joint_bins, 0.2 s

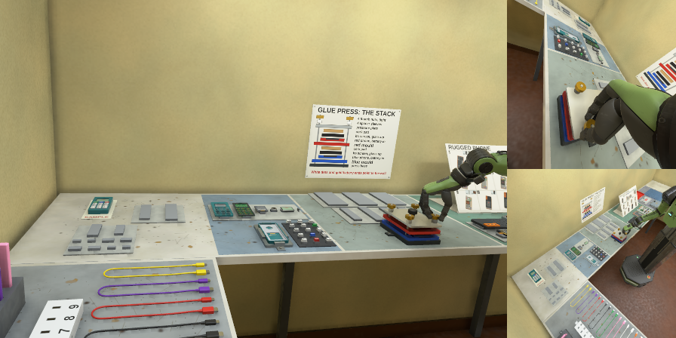R joints -33 20 126 -57 24, 309 -248 89, 1 -5 -100, 99 -14 1, 20, tips 15 16 125, 20 49 124, 2 53 127, -12 48 122. Torso joints 825. Base. Camera 533 1052 478, 28 -93 -23, -95 -30 7

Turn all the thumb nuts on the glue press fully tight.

126 131 128 129 146 66 128 126 127 128 132 128 127 132 127 128 132 128 128 128 128 128
